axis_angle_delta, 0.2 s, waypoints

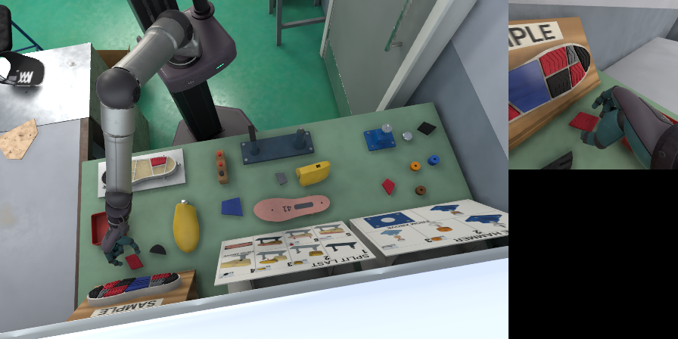R 509 -530 886, 53 2 -85, 2 -100 -1, 33, tips 15 13 124, 15 80 125, 6 44 74, -10 40 66, -21 39 59. Base. Camera 878 -188 1999, -32 15 -93, 56 83 -6

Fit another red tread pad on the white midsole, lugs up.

position: 1.1 0.1 -1.6; rotation: -0.36 -0.45 -0.82 0.1; gripper: 3.5; thumb: 0.0 -0.1 0.0; index: 0.0 0.1 0.0; middle: 0.0 0.0 -0.1; ring: 0.0 0.0 0.0; little: 0.0 0.0 0.0
base: 0.0 0.0 0.0
